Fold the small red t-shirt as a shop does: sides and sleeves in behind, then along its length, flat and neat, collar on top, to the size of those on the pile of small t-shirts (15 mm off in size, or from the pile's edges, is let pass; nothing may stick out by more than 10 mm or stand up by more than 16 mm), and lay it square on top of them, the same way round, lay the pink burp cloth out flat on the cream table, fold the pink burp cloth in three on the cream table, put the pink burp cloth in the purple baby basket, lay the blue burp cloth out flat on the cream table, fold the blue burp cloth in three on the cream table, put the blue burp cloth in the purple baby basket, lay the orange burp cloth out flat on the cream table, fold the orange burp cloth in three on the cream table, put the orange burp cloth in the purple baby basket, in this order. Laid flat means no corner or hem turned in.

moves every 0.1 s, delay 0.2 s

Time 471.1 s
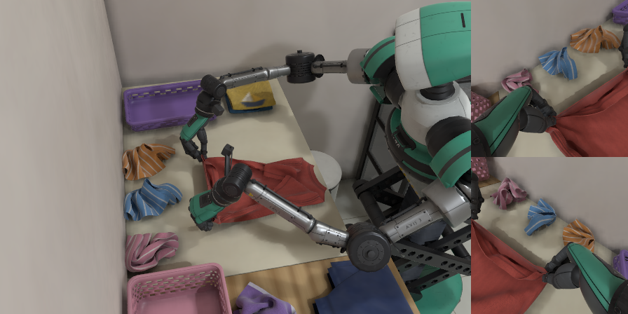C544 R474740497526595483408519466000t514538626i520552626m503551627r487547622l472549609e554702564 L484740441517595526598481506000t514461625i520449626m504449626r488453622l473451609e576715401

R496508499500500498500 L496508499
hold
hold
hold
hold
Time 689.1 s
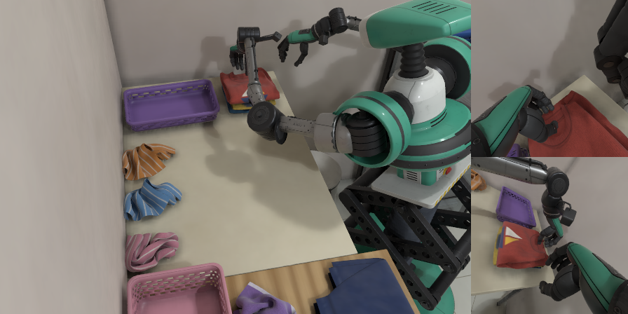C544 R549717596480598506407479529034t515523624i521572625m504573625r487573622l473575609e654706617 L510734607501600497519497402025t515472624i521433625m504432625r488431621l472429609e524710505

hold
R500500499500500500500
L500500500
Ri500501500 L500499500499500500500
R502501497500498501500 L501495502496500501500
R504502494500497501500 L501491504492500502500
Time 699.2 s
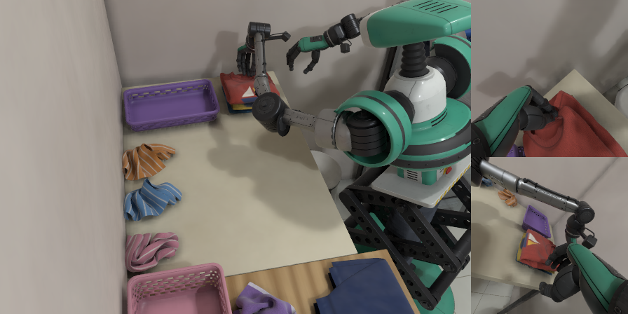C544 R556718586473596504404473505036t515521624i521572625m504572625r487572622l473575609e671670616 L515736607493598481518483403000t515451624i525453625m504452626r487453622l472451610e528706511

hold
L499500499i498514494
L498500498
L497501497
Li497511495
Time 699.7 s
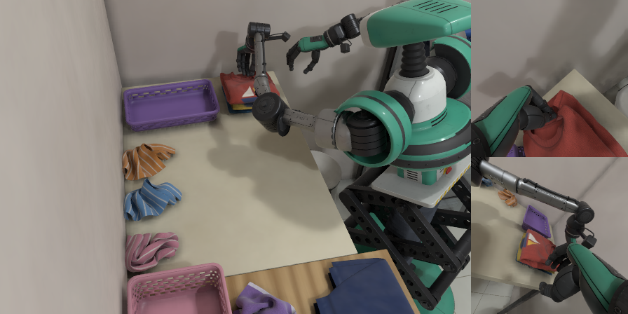C544 R556718586473596504404473505036t515521624i521572625m504572625r487572622l473575609e671670616 L515736606493598481518483403000t513450623i522453625m503452626r487453622l472451610e528706511

hold
hold
hold
Li499513495
hold
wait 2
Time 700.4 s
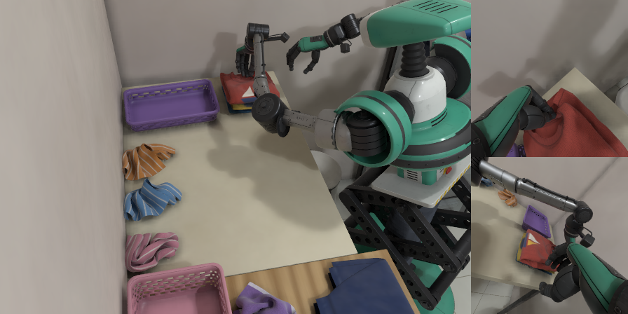C544 R556718586473596504404473505036t515521624i521572625m504572625r487572622l473575609e671670616 L514737606493598481518483403000t511450623i519453624m503450626r487453622l472451610e528707511

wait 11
L500497498501500500500
L500494497503500500500
L500491496504500500500
L500490495504500500500
L501490494504500499500
L501491495504500499500
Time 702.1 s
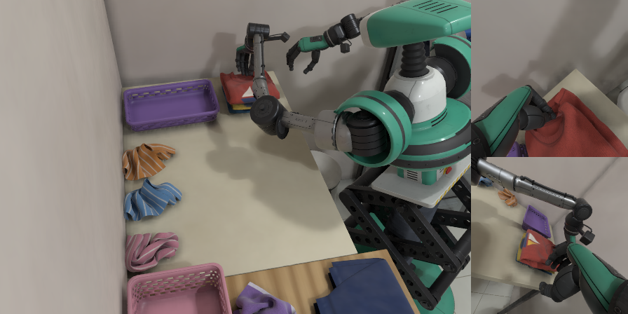C544 R556718586473596504404473505036t515521624i521572625m504572625r487572622l473575609e671670616 L514735605493599485518486403000t511450623i518453624m502450627r487453622l472451610e526707509

L500491496503500499500
L500492496503500499500
hold
Lt504506502i503497501m502500499r500496500l500497500
Lt504507502l500496500
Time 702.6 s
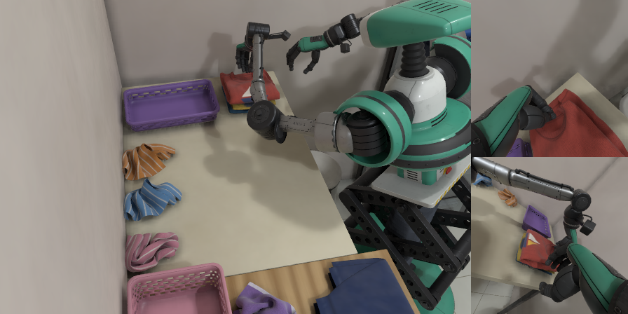C544 R556718586473596504404473505036t515521624i521572625m504572625r487572622l473575609e671670616 L514730603494599491518493402000t511450623i518453624m502450627r487453622l472451610e524709504

Li502497501r500497500
Lt503501500i500501500m501502498
Lt503498499i499502499m500503498
Li499503499
Lt503497498
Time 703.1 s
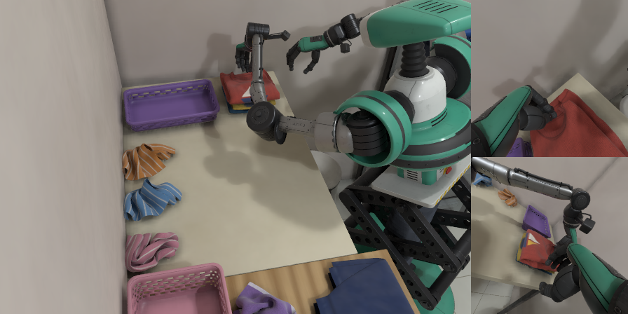C544 R556718586473596504404473505036t515521624i521572625m504572625r487572622l473575609e671670616 L514730603495600492518493402000t513450622i522452625m504449626r487449622l472447610e524709504

Lt503496498i499503498m501504498
Lt503497499i499503499
Lt504493497i499504498m501504498
Lt504491497i499505498m501505498
Lt504494498i499504498m501504498
Lt504493497
Lt503496498i499503498m501504498
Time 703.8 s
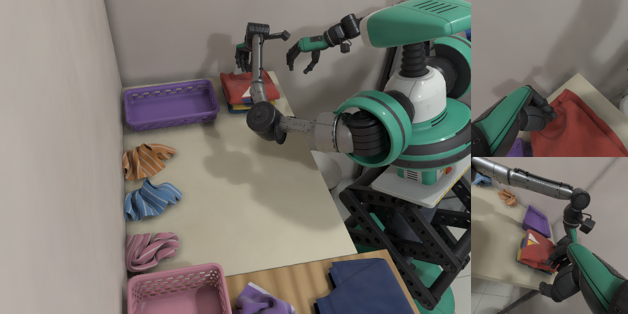C544 R556718586473596504404473505036t515521624i521572625m504572625r487572622l473575609e671670616 L514730603495600492518493402000t513449622i521453624m503449626r487449622l472447610e524709504

Lt503495498i499504498
Lt504492497i499505498m501505498
Lt504489495i499506497m501506497
Lt504492497i499505498m501505498
Lt504493497
Lt504492496
Lt504494497i499504498
hold
Lt504491497i499505498
Lt504489496i499506498m501506497
Lt504491496i499505498m501505497
Lt503497499i500502499m501504498
Lt503498499m501503498
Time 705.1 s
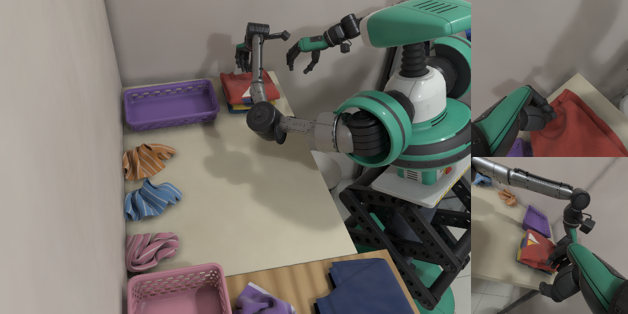C544 R556718586473596504404473505036t515521624i521572625m504572625r487572622l473575609e671670616 L514730603495600492518493402000t512449622i521453624m503449626r487449622l472447610e524709504

Lt504494497i499504498m501505498
Lt504492497i499505498
Lt504490495i499506497m501506497
Lt504491496
Lt504492497i499505498m501505498
Lt504489495i499506497m501506497
Lt504490496i499506498
Lt504493497i499505498m501505498
hold
Lt503495498i498504498m501504498
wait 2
Lt504493497i499505498m501505498
Lt504492497
hold
Lt504494497i499504498
Lt504495498
hold
Lt504491496i499506498m501506497
hold
Lt504492497i500505498m501505497
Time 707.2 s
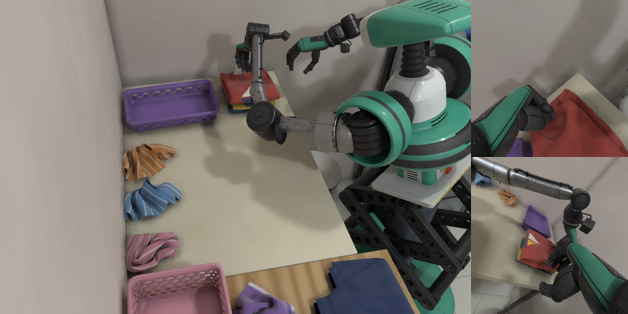C544 R556718586473596504404473505036t515521624i521572625m504572625r487572622l473575609e671670616 L514730603495600492518493402000t512449622i521453624m503448626r487449622l472447610e524709504

Lt504495498i500503498m501504498
hold
L500499499
L498500497499500499500t503502500i500499500m501501499r500497500l500498500
L496501495497499498500t502509502i500494501m500498499r500496500l500496500
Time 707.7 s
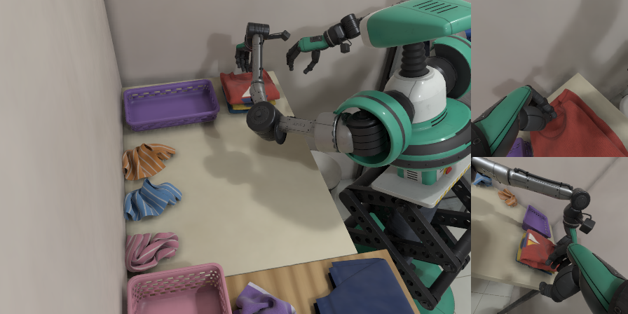C544 R556718586473596504404473505036t515521624i521572625m504572625r487572622l473575609e671670616 L514730603495600492518493402000t513449621i521453624m503448626r487449622l472447610e524709504

L494501494497499497500t502518503i500487502m500491500r500493499l500490500
L495501494497500497500t502513504i501492502m500496500r500496500l500496500
L494501494496500497500t502519504i501487502m500492501r500493500l500494500
L494501494496499497500t503511502i500493501m501498500r500497501l500498500
L495501495497499497500t501510500i499491500m501493500r500492500l501493500
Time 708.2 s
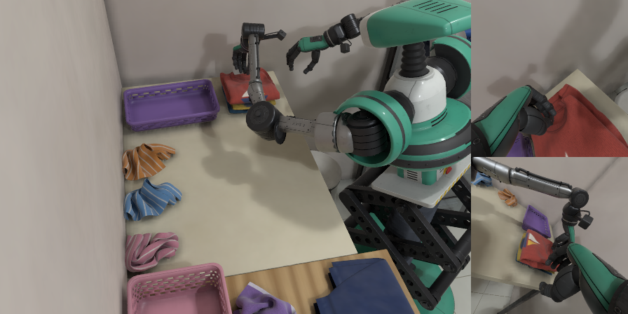C544 R556718586473596504404473505036t515521624i521572625m504572625r487572622l473575609e671670616 L512731600499599487518487403001t513459624i522445625m503442625r487443621l472440610e523708504

L496501495498500498500t500509500i499491500m500492500r500491500l501492500
L498500497499500499500l500493499
Lt500504500m500496500
Lr500499500l500498500
hold
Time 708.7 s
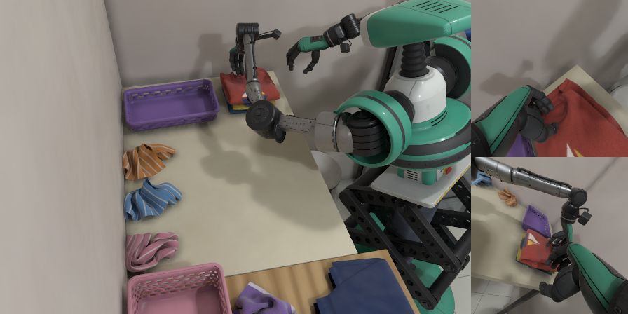C544 R556718586473596504404473505036t515521624i521572625m504572625r487572622l473575609e671670616 L510731597503598483519483403026t515474624i521432625m504433625r487431622l473430609e523707504

L500500500
L500502500
L501505500501500500500
L501508499502500500500
L500508499502500500500
L500508499502500501500
L501507499502500501500
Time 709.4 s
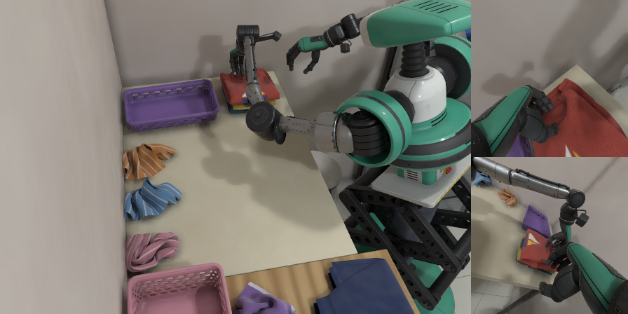C544 R556718586473596504404473505036t515521624i521572625m504572625r487572622l473575609e671670616 L510733598503599484519484403028t515474624i521432625m504432625r487431622l473429609e523709503

L501507499502500500500
L500505500
L500503500
hold
hold
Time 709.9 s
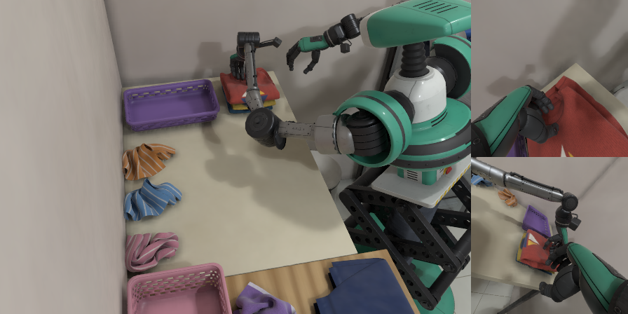C544 R556718586473596504404473505036t515521624i521572625m504572625r487572622l473575609e671670616 L510737597502599488519487403028t515475624i521432625m504432625r487431622l473429609e523712501

hold
L500500499502500501500
L500501499504500501500t501500500
L500502499505500501500
L500503499505500501500
Lt501500501
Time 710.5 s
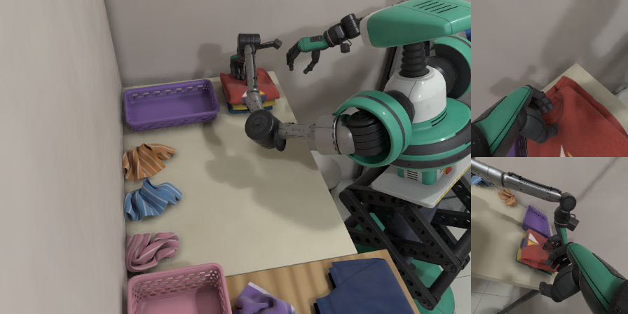C544 R556718586473596504404473505036t515521624i521572625m504572625r487572622l473575609e671670616 L510737597501600490519490402028t515475624i521432625m504432625r487431622l473429609e523713499

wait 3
R500500500
Lt500498499i500502500m500502500r500502500l500502500
Lt500497499
Lt500496499m500503500r500502500l500502500
L500502499t501495500m500501500r500505500l500506500
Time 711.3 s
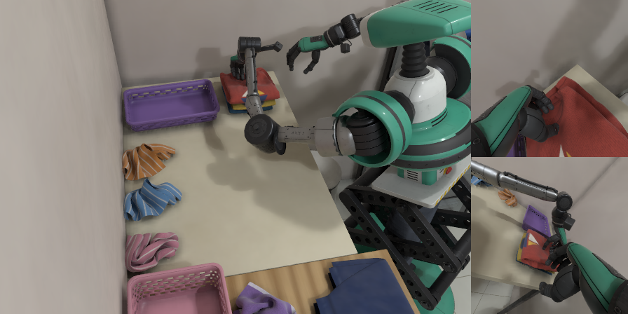C544 R556718586473596504404473505036t515521624i521572625m504572625r487572622l473575609e671670616 L510738597500600495519495402028t515475625i521432625m504432625r487431622l473429609e522715497

Lt501489498i500504499m500502499r500505500
Lt502483495i500508498m500504498r500505500
Lt501484495i499509498m500505499r500503500l500503500
Lm500504499r500502500
L501499499t500493498i500505499m500503500r500502500l500502500
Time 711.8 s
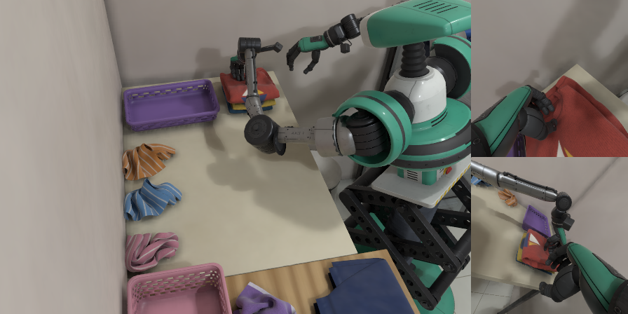C544 R556719586473596504404473505036t515521624i521572625m504572625r487572622l473575609e671670616 L510738597500600494519494402012t516463622i521437624m504436624r487438622l472436610e522715497

Li500504499m500503499r500503500l500503500
Lt500498500m500502500r500503500
Lm500502500r500503500l500503500
L500500499
Lt501496499i500505499m500502500r500502500l500502500
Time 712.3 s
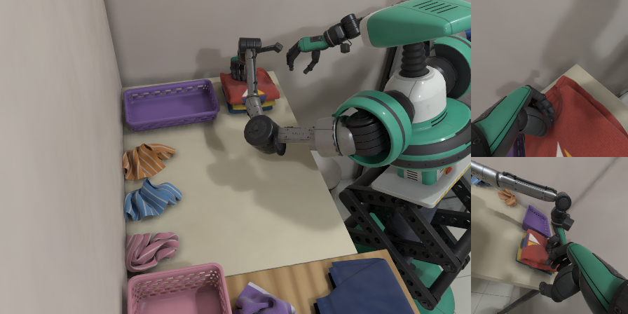C544 R556718586473596504404473505036t515521624i521572625m504572625r487572622l473575609e671670616 L511738597500600495519495402000t516453620i521443623m504442623r487441622l472440610e522715496

Lt501493497i500506498m500503499
L500499499t501492497i500507498r500502500
Lt501491496i500508497m500503499l500501500
Lr500502500
Ll500501500
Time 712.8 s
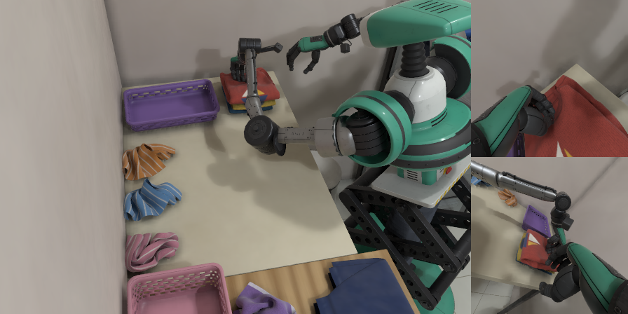C544 R556718586473596504404473505036t515521624i521572625m504572625r487572622l473575609e671670616 L510738597500600495519495402000t516452620i521444624m504445623r487444622l472442610e522715496

Lt502492497
L501499499l500501500
Lt502491497m500502500
Li499509497r500501500
L500500500t501491496l501501500
Li499510497m500503499r500502500
Lt502490495l500502500
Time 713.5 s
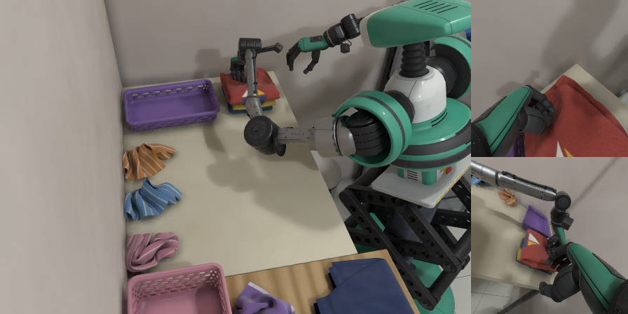C544 R556718586473596504404473505036t515521624i521572625m504572625r487572622l473575609e671670616 L511738596500600495519495402000t516451620i521443624m504446624r487446622l472445610e522715496

Li499511496
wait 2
L500497499501500500500
L501494498502500500500
L501492496502500500500
L501491496502500500500
L501490496503500500500r500501500
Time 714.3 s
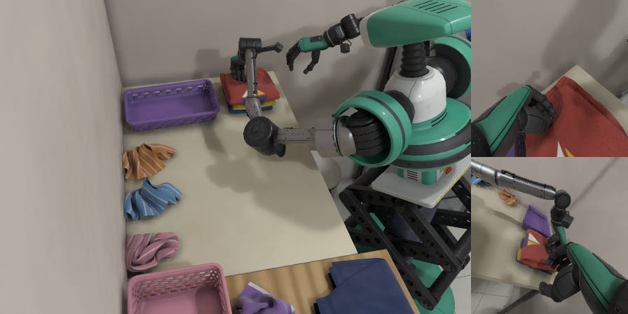C544 R556719586473596504404473505036t515521624i521572625m504572625r487572622l473575609e671670616 L511737596500600496519496402000t516451620i521444625m504447623r487448622l472446610e522715495

L501490496503500501500
L501490496502500501500i499511496
L501491496502500500500
L500491497502500500500t499507504i500503501m500502502r500505500l500505500
L500493497502500500500
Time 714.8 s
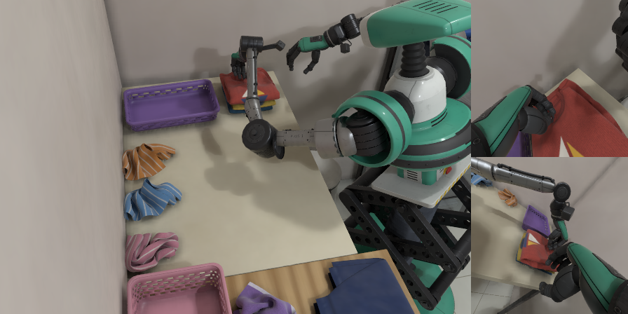C544 R556718586473596504404473505036t515521624i521572625m504572625r487572622l473575609e671670616 L511732594499600501519501402000t516451620i521444625m504447623r487448622l472446610e521715493

Lt500504503i500505500m500502501r500500499l501500499
Lt500498499i499505498m500501499
Lt502487495i499509496m500504498
Lt503479491i499513495m501506497
L500498500
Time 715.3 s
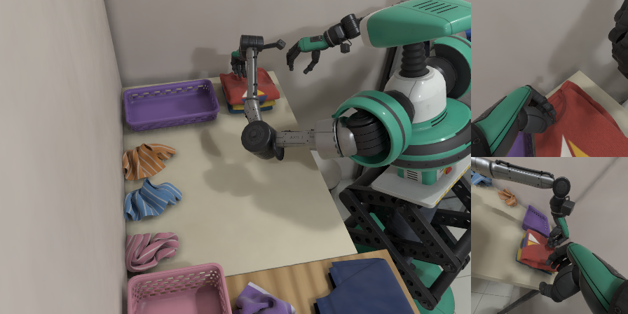C544 R556718586473596504404473505036t515521624i521572625m504572625r487572622l473575609e671670616 L511729593499600503519503402000t515457624i521447626m504449625r487450621l473448609e520715491

L496493501497497499500t502488495i499508497m500501499r500497501l500497501
L491489503493494499500t501500499i498504498m500499500
L487489505491492498500t500513501i499493500m500492500r500492500l500493500
L485491507490490497500t500507502i499499500m500496501r500497500l500497500
L482495509490489497500t500510502i500494500m500492501r500493500l500494500
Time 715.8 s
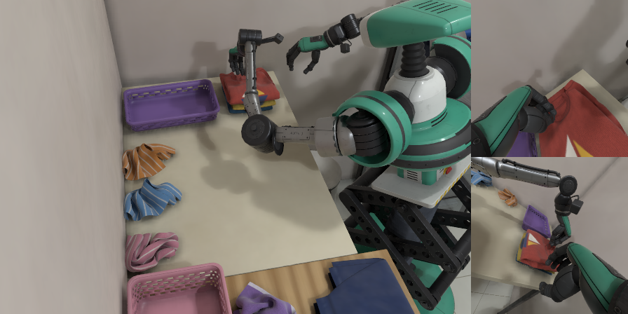C544 R556718586473596504404473505036t515521624i521572625m504572625r487572622l473575609e671670616 L509727594501600496524496403000t515455623i522447626m504449625r487447622l473445610e520712494

L480498510490490497500t500505501i499497500m500496501r500497500
L480501512490490497500t500509500i500491500m500492500r500492500l500493500
L481502513491490497500t500501500i500499500m500499500r500499500l500499500
L483504513493491497500t500505500i500495500m500495500r500495500l500495500
L485505511494493498500t500509500i500491500m500491500r500491500l500491500
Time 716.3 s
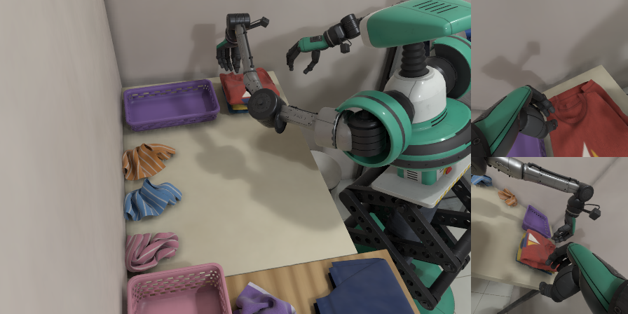C544 R556719586473596504404473505036t515521624i521572625m504572625r487572622l473575609e671670616 L499725599510597479541476412015t515468625i521438626m504438626r487438622l473436609e524700509

L491503507497496500500t500515500i500485500m500487500r501490500l500486500
Li500488500m500488500r500490500l500488500
L499500500r500492500
L499500499500500500500t500503500
hold
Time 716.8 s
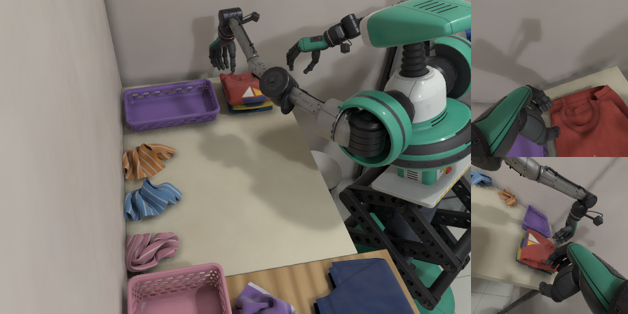C544 R556719586473596504404473505036t515521624i521572625m504572625r487572622l473575609e671670616 L494727602515595473547469418043t515482625i521424626m504424626r488426622l472422610e533690520

hold
hold
hold
L500502500
L500505501m500501500r500501500
L500507501
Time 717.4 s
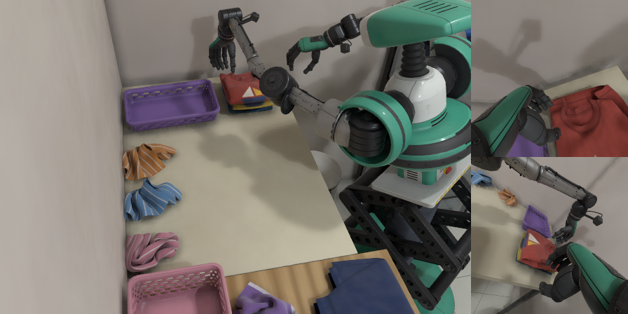C544 R556718586473596504404473505036t515521624i521572625m504572625r487572622l473575609e671670616 L494727602515595473547469418046t515484625i521423626m504422626r487422622l472421610e533690520

L501507501t500499500i500501500
L500507500
L500507500l500501500
L500507500
L500506500m500501500r500501500
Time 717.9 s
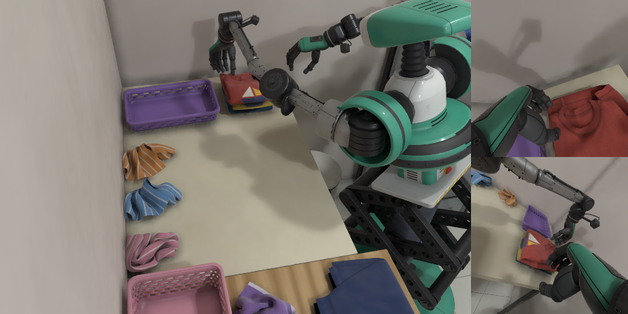C544 R556719586473596504404473505036t515521624i521572625m504572625r487572622l473575609e671670616 L494731602515595473547469418045t515483625i521423626m504423626r487423622l472421610e533692520

L500506500
L500505500t500499500i500501500
L500505500
L500504500t500497500i500503500m500502500r500502500l500501500
L501503499t500495499r500507500l500507500
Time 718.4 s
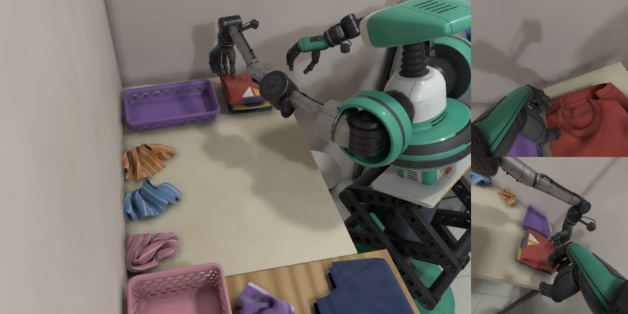C544 R556719586473596504404473505036t515521624i521572625m504572625r487572622l473575609e671670616 L494734602515595473547469418044t515483625i521424626m504424626r487424622l472421610e533693520

L502502497t500498500i500503500m500503500r500502500l500501500
L502501495t500497500i500503500r500505500l500504500
L502501494t501492499i500506499m500503499r500504500l500505500
L502501494t500496500i500505500m500505500r500504500l500504500
L502501494t500496499i500503499m500502499r500504500l500505500
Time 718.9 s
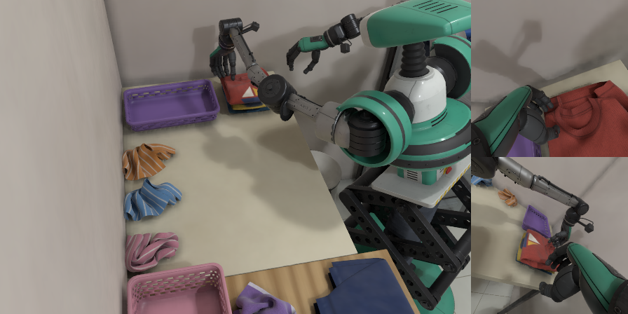C544 R556719586473596504404473505036t515521624i521572625m504572625r487572622l473575609e671670616 L495736601515595473547469418036t515479624i521428626m504427626r487428622l472425610e531696518

L502500495t500489497i500507498m500504499r500504500l500505500
L502500496t502480494i500511497m500506498r500504500
L501500497t502482495
Lt501488496i499507498m500505499r500502500l500502500
Lt500495499m500504500r500503500l500503500
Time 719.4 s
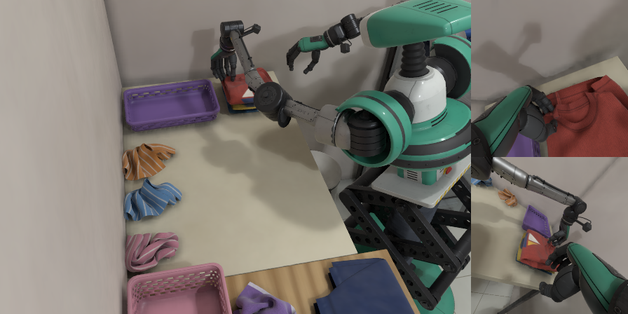C544 R556719586473596504404473505036t515521624i521572625m504572625r487572622l473575609e671670616 L496736599515595473548469418013t516464621i521438623m504433624r487435622l472433610e529699515

L500499500t500497499i500504499r500504500l500504500
Lt500499500i500503500
Lt500502501r500503500l500503500
Lt499506503i500500501m500499501
Lt499506503r500502500l501502500
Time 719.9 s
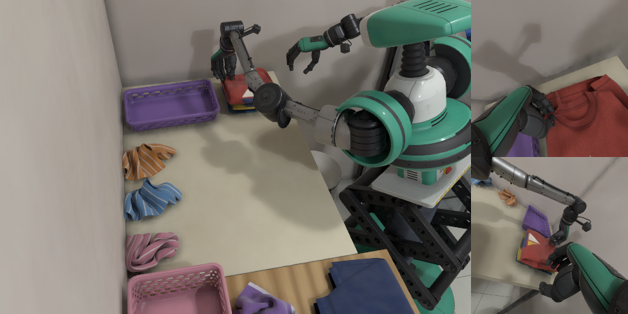C544 R556718586473596504404473505036t515521624i521572625m504572625r487572622l473575609e671670616 L496736598515595473547469418002t516457620i521442623m504439624r487440622l472438610e529700514

Lt500504502m500500501
Lt500501500i500501500m500501500r500502500l500502500
Lt500498499i500502500m500502500
Lt501492497i500505499m500503499
Lt501486495i500507498m500504499
Lt501486495i500507498m500504499r500501500l500501500
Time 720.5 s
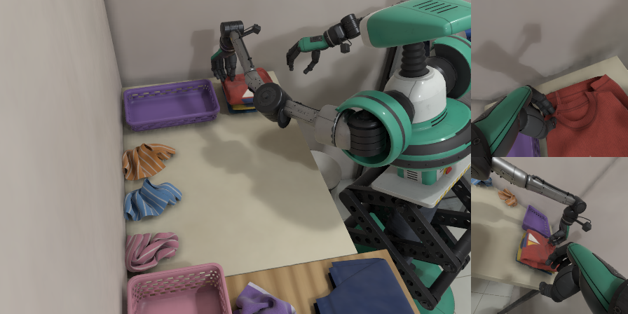C544 R556719586473596504404473505036t515521624i521572625m504572625r487572622l473575609e671670616 L496736599515595473547469418006t516462622i521443624m504440625r487443622l472441610e529700514

L500499500t501487495i499508497m500504499
Lt502487495i499509497r500502500l500502500
Lt502487495i499510497m500503499
Lm500503499r500502500l501502500
Lt502487494i500512496r500502500
Lt502486494m500504499l500502500
hold
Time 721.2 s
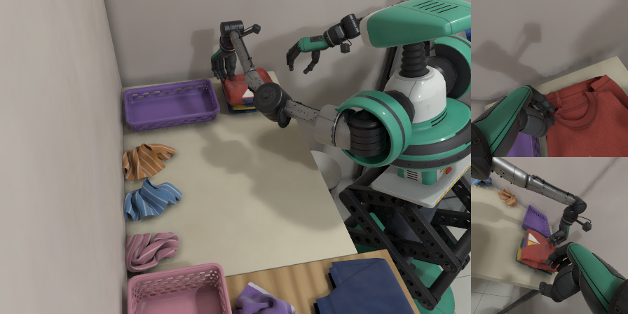C544 R556719586473596504404473505036t515521624i521572625m504572625r487572622l473575609e671670616 L496736599515595473547469418000t515457622i521443625m504444624r487446622l473444610e529699514

hold
Lr500501500
L501497499501502501500i498512496
L501493498503505502500
L501490496505507502500t502485494
L500489496506508502500m500504499r500501500l500501500e489505484
L500489496506509501500i499513495
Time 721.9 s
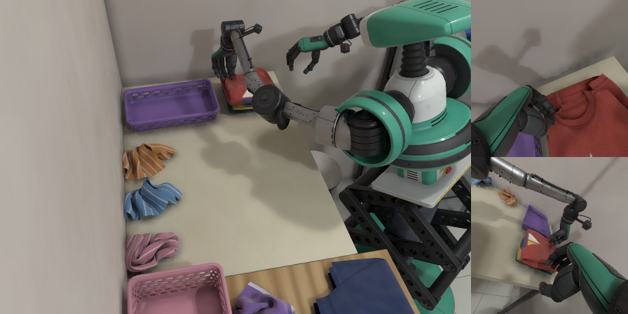C544 R556719586473596504404473505036t515521624i521572625m504572625r487572622l473575609e671670616 L496734598512596475544472415000t515457622i521444625m504445624r487448622l472446610e528700513

L500490497507510499500
L501490497507512497500t503484494m501505498r500501500l501501499
L500490496507512496500
L500490496507512495500t503484493l500501500
L499491496507512495500i500515495
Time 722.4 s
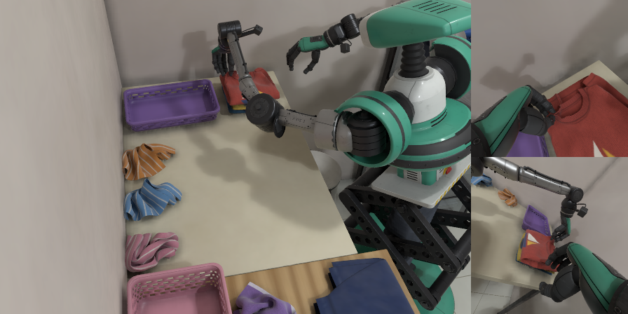C544 R556718586473596504404473505036t515521624i521572625m504572625r487572622l473575609e671670616 L496729597509598485527483405000t515456622i520443626m504445625r487449622l473447609e523703506

L500492496507513495500
L500493496507512495500
L500495497506511496500t502484493i498514494m500506498r500501500
L499496497506510496500l500501500
L500497498505509496500
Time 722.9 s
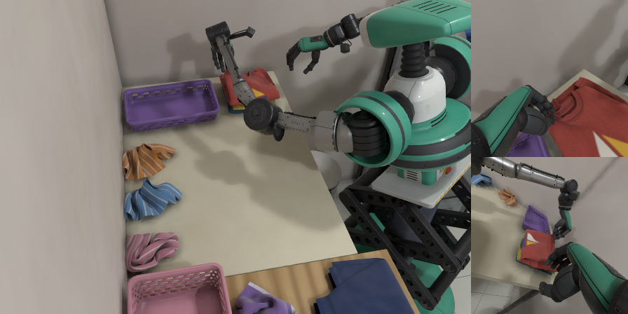C544 R556719586473596504404473505036t515521624i521572625m504572625r487572622l473575609e671670616 L496725595516599495504495400000t515456622i522444626m504445625r487450622l472448609e522704503

L500497498505508497500i499515494
L500498498504506498500
hold
L500499500500501499500
hold
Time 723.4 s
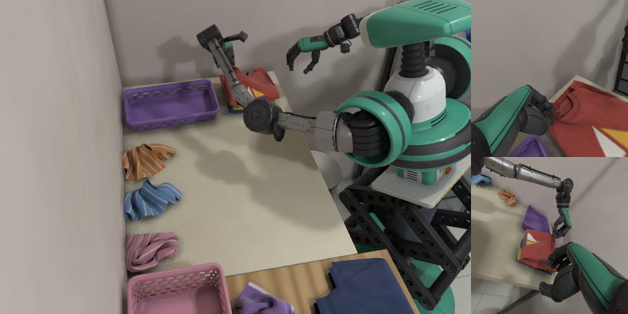C544 R556719586473596504404473505036t515521624i521572625m504572625r487572622l473575609e671670616 L496724595520598501490504401000t514456622i521443626m504445625r487451622l472449609e522704503

hold
hold
R495499503498503499500t500499500i500501500m500501500r500501500l500501500
R490498506496507497500t500498500i500502500m500502500r500502500l500502500
R487498507496509496500
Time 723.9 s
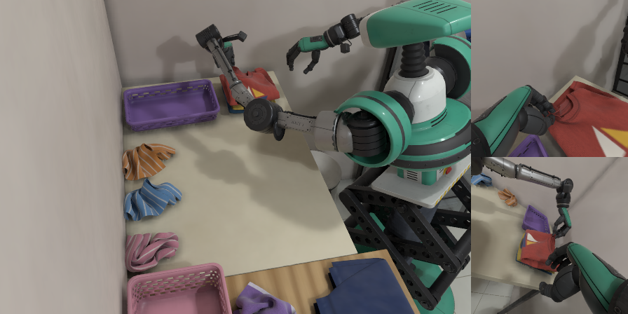C544 R556718586473596504404473506036t515521624i521572625m504572625r487572622l473575609e671670616 L496724595521598501489503401000t514456622i521443626m504445625r487451622l472449609e522704503

R486498507496509495500t500497500i500503500m500503500r500503500l500503500
R486498507496510495500i500502500m500502500
R486498508496510495500t500497500i500503500m500503500r500503500l500503500
R486499508496511495500e479492497
R486499508495511495500t500497500i500502500m500502500r500503500l500502500e480491496
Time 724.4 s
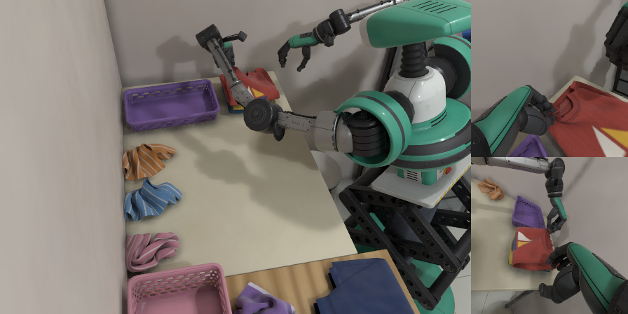C544 R549718590482598500404482524042t515518624i521576625m504576625r487576622l473578609e662667616 L496724595521598501489503401000t514456622i521443626m504445625r487451622l472449609e522704503

R485498508495512495500i500502500m500502500l500502500
R484499509495512494500t500497500i500502500m500502500r500502500l500502500
R483499509494513493500t500497500i500503500m500503500r500503500l500503500
R484500509494514493500
R484499508494514494500t500497500i500503500m500503500r500503500l500503500
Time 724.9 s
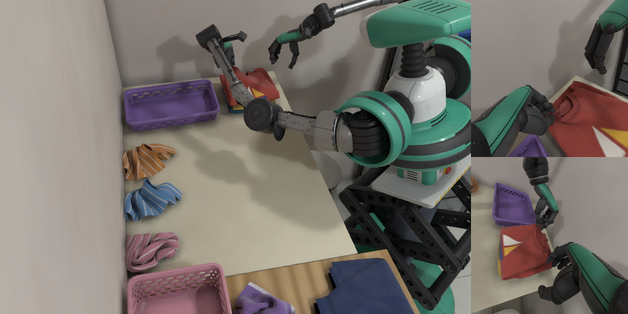C544 R541718595492600494411496545049t515515624i521579625m504579625r487579622l472581609e650664614 L496724595521598501489503401000t514456622i521443626m504445625r487451622l472449609e522704504

R484499508494514494500
R484500508494514493500t500496500i500504500m500503500r500503500l500503500
R485501508494514493500t500498500i500502500e474497488
R485501507493514495500t500498500i500502500m500502500r500503500l500502500
R485501507493514496500t501498500i500502500m500502500l500502500
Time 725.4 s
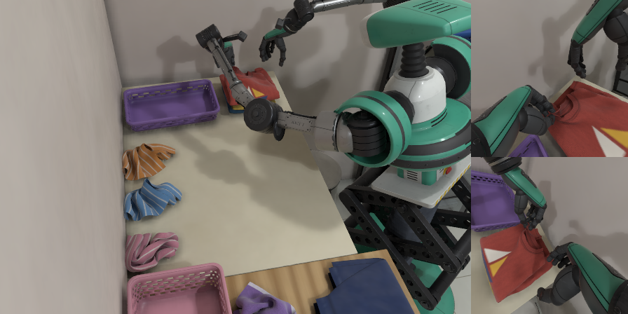C544 R532718599502599483426513566058t514510624i521583625m504583625r487584622l472586609e636663610 L496724595521598501489503401000t514456622i521443626m504445625r487451622l472449609e522704504

R485504507493514497500
R486506507494513497500r500501500
R489507506494512497500t500499500m500501500
R492507504494512497500
R495508503495510497500
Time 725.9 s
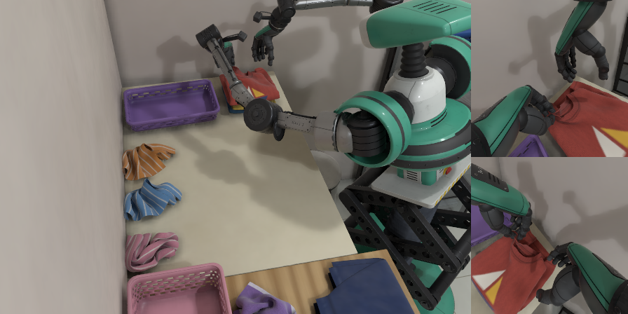C544 R525719602503595470446527580062t515508624i521586625m504585625r487586622l472589609e624665604 L496724595521598501489503401000t514456622i521443626m504445625r487451622l472449609e522704504

R497510501496508498500
R498515501
R499520500
R500524500
R500525500e499506501
